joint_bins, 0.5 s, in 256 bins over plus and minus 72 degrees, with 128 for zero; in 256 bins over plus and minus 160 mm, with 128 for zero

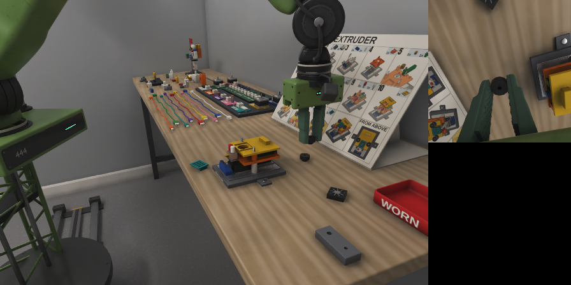R joints 3 46 94 0 40 -122, 921 -44 66, 1 0 -100, -88 -47 -1, 21. Torso joints 597. Base. Camera 846 -644 317, -21 90 -38, 98 20 -7

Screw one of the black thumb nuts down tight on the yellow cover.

134 116 150 129 119 65 43 128 128 128 128
